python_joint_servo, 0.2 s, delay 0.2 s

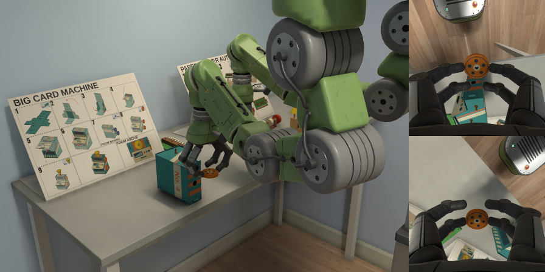R joints -2 10 53 55 71 -161 -61, 564 -181 947, 0 -1 -100, -71 71 -1, 28, tips 18 -23 130, 18 21 129, -18 27 130, -18 -27 130. L joints -16 -26 84 56 63 -152 -20, 446 95 928, -1 1 -100, 17 99 1, 38, tips 19 26 131, 18 -28 131, -18 -18 129, -18 19 129. Torso joints 715. Base. Camera -282 778 1426, 68 -64 -37, -69 -72 -3
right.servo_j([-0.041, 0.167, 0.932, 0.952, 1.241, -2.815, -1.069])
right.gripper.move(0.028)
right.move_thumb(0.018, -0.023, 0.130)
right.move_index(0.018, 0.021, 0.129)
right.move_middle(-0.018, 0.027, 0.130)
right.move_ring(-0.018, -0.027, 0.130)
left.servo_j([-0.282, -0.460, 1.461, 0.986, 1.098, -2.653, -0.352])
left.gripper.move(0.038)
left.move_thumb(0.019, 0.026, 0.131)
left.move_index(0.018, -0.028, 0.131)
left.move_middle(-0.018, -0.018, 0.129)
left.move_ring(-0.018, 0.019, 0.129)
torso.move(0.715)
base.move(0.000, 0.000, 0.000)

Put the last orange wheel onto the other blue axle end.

right.servo_j([-0.118, 0.033, 1.128, 0.897, 1.281, -2.856, -0.953])
right.move_thumb(0.018, -0.024, 0.130)
right.move_index(0.018, 0.020, 0.129)
right.move_middle(-0.018, 0.021, 0.128)
right.move_ring(-0.018, -0.021, 0.128)
left.servo_j([-0.275, 0.018, 1.311, 0.666, 1.096, -2.656, -0.440])
left.gripper.move(0.023)
left.move_thumb(0.019, 0.022, 0.130)
left.move_index(0.018, -0.019, 0.129)
